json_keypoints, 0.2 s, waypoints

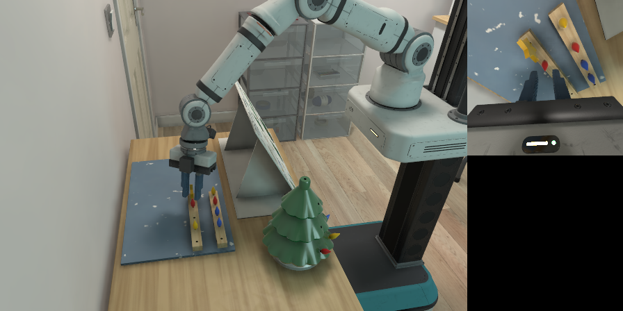R 712 203 872, 11 19 -97, -86 51 0, 24. Base. Camera 732 964 1494, -14 -82 -56, -99 17 0
{"arm": {"points": [698.9, 179.7, 989.5, 730.9, 191.8, 872.4, 693.4, 214.0, 872.6]}, "base": [0.0, 0.0, 0.000]}

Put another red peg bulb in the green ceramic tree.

{"arm": {"points": [699.0, 179.6, 960.2, 731.1, 191.7, 843.1, 693.5, 214.0, 843.3]}, "base": [0.2, 0.0, 0.000]}
